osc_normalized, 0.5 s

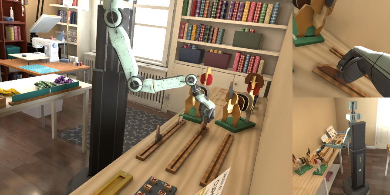R 283 587 97, 0 0 -100, 60 80 0, 3, tips 19 44 148, 31 66 150, 8 66 150, -13 50 71. Base. Camera 1537 -10 632, -94 16 -31, 13 99 11

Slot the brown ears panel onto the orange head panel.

[-0.018, 0.007, 0.471, 0.004, -0.003, 0.028, 1.00, 0.000, 0.000, 0.000, 0.000, 0.000, 0.000, 0.000, 0.000, 0.000, 0.000, 0.010, -0.024, 0.000, 0.000, 0.000]
